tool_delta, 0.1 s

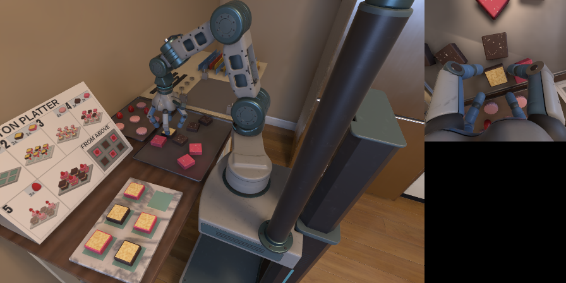R -158 588 776, 0 100 1, -100 0 -6, 75, tips 0 -47 158, 47 0 158, 0 47 158, -46 0 158. Base. Camera 645, 3 66 75, 100 -5 0

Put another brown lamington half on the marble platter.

R501498502500500500499t500500500i500500500m500499500r500500500 B500500500
